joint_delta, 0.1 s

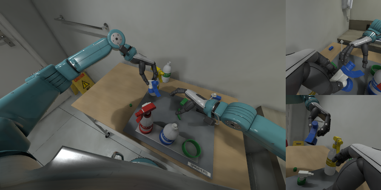R joints 36 57 -51 131 42 -36 55, 415 -89 1003, 5 60 -80, 89 33 31, 81, tips 15 -3 125, 21 94 125, 4 93 126. L joints 74 33 -60 88 105 -72 7, 463 46 1079, -50 -32 -80, -59 81 4, 13, tips 16 -32 124, 21 -60 125, 4 -59 125. Torso joints 347. Base. Camera 129 15 1397, 61 12 -78, 20 -98 0

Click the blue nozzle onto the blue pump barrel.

R504575460481656597427505t500498500i500503500m500504500 L552479505500524457453488t501482494i500510496m500507497
